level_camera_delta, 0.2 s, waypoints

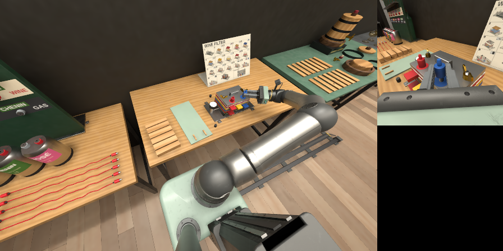R 351 534 596, -95 13 27, 27 0 96, 21. Base. Camera 677, 0 83 56, 100 0 0

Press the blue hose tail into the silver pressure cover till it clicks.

R499501500500500500479 B500500500
